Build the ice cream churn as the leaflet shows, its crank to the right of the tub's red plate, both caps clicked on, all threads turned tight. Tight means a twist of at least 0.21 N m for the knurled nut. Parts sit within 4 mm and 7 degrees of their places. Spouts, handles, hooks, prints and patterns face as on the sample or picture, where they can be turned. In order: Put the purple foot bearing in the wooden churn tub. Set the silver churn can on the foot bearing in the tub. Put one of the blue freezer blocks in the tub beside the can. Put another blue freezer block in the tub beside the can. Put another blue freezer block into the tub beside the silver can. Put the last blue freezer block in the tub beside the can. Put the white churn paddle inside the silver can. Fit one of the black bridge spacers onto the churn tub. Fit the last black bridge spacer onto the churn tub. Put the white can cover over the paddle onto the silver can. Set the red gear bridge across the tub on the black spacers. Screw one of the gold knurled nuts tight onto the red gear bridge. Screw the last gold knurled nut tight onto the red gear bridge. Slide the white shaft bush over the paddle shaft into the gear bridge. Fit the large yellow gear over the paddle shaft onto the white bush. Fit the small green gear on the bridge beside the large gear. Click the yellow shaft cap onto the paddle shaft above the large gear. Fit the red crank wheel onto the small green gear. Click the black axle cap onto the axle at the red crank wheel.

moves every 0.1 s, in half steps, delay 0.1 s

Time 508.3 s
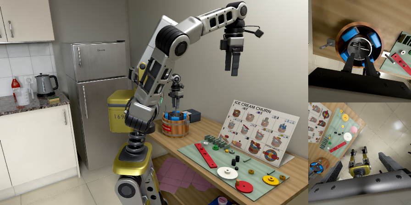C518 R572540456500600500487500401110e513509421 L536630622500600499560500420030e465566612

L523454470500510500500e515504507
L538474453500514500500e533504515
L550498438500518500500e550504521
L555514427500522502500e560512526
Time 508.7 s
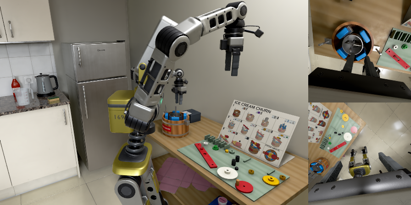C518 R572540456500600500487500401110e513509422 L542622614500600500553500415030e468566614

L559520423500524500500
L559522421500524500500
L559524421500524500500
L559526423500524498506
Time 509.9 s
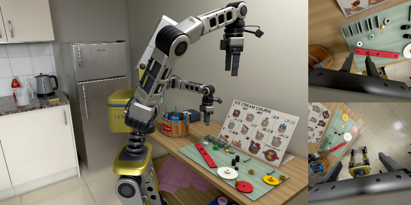C518 R572540456500600500487500401110e513509421 L580641563499600500502500400036e527582614

L559534425500522500500
L557534425498524498500
L557534425498524498500e568522438
L557534425500522498500
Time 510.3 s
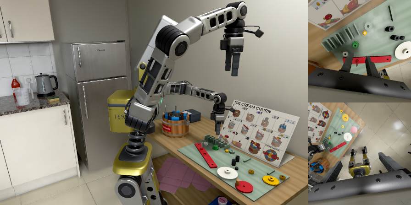C518 R572540456500600500487500401110e513509421 L593649546499600500484500401036e545590602

L557532425500522498500
L557534425500522500500
L557536427500522498500
L550536434498520498500
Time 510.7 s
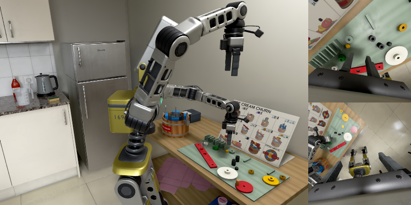C518 R572540456500600500487500401110e513509422 L608658527500600501465500406036e561596581

L539536447498516500500
L527532466500510498500
L514524483500506498500
L505514492
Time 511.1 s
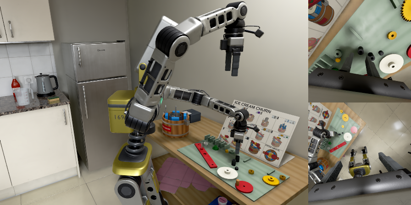C518 R572540455500600500487500401110e513509422 L614665518500600500457500410036e564599570

hold
hold
hold
L502504502
L500512500
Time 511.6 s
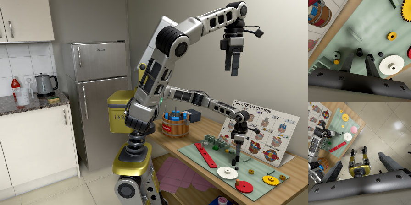C518 R572540456500600500487500401110e513509422 L614665518500600500457500410036e565599569

L498522500
L498530500
L498534502
L500534502
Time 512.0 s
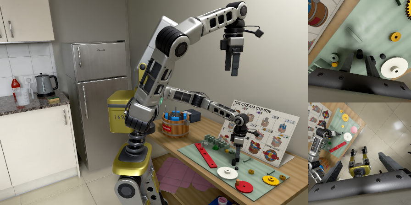C518 R572540456500600500487500401110e513509422 L614671518500600500457500410036e564601569

L500524500
L500514498
L500506500
hold
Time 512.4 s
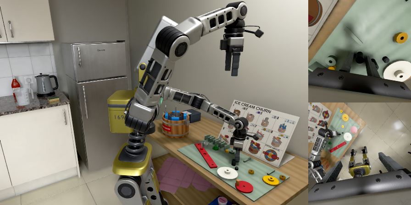C518 R572540455500600500487500401110e513509422 L614675518500600500457500410036e564603567

L500500500500500500464
hold
hold
L500500500
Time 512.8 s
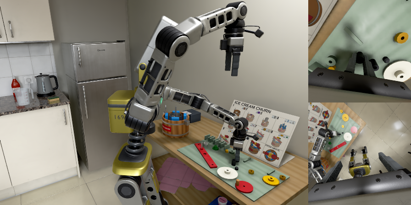C518 R572540456500600500487500401110e513509422 L614676518500600500457500410021e564603567

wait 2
L500490500
L498476502
L493458509
L486446519
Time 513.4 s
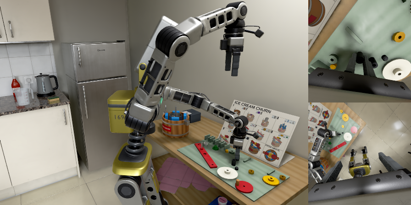C518 R572540455500600500487500401110e513509422 L613672518500600500457500410021e564602568

L475442536
L461446553
L450452566
L445456571
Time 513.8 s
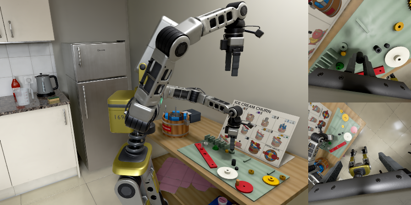C518 R572540456500600500487500401110e513509422 L607660528501600500457500410021e561597580

L443460575
L443460575
L443460575
L443460575
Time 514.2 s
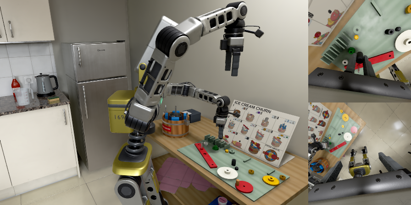C518 R572540456500600500487500401110e513509422 L594650544501600500457500410021e549591598

L443462575
L443460573
L443460575
L445460575
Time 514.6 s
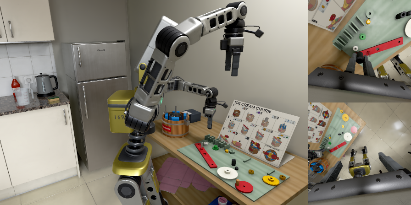C518 R572540456500600500487500401110e513509422 L581641561501600500457500410021e533584611

L445460575
L445460575
L443460573
L443460573
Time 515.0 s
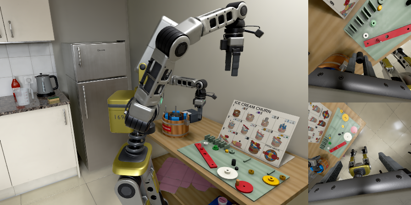C518 R572540456500600500487500401110e513509422 L569632578500600500457500410021e512577619

L445466573
L447474572e412484498
L454488560
L466502547
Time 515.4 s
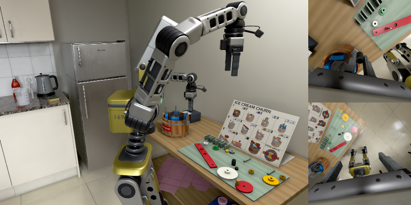C518 R572540456500600500487500401110e513509422 L557625594500600500457500410021e491571620

L479510528
L491512513
hold
L500502502
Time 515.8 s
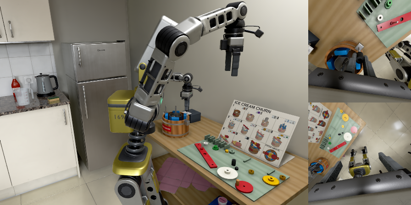C518 R572540456500600500487500401110e513509422 L553627599500600500457500410021e484569619

L500500500
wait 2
L500502500
L500506502
L500510502
L500512502
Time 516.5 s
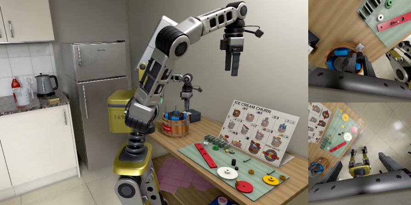C518 R572540456500600500487500401110e513509422 L553628600500600500457500410021e483569619

L500512500
L500512500
L500508500
L500504500
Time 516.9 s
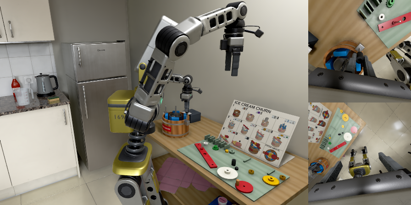C518 R572540456500600500487500401110e513509422 L553631600500600500457500410021e484569619

L500502500
hold
hold
L500510500
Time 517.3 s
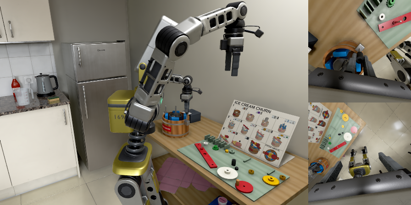C518 R572540456500600500487500401110e513509422 L553631600500600500457500410021e484569619

L500520500
L500536500
L500548500
L500548500
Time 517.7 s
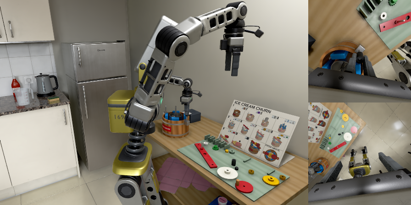C518 R572540456500600500487500401110e513509422 L553637600500600500457500410021e484569619

L500540500
L500524500
L500512500
hold
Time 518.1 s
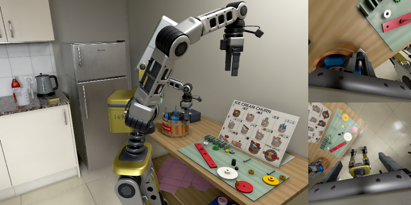C518 R572540456500600500487500401110e513509422 L553645600500600500457500410021e487569619

hold
L500500500500500500514
hold
hold
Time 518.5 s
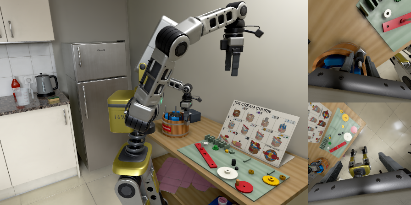C518 R572540456500600500487500401110e513509422 L553645600500600500457500410035e487569619

hold
L500498500
L500488500
L500474498
L502452496e490506499
L505436492
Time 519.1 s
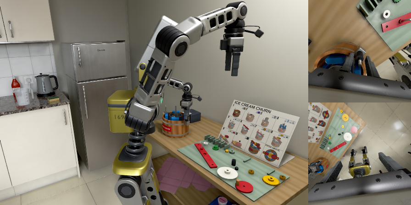C518 R572540456500600500487500401110e513509422 L553642600500600500457500410035e486568619

L514440477500502500500
L524456458500504502500
L538484437500506502500
L547510422500506500500
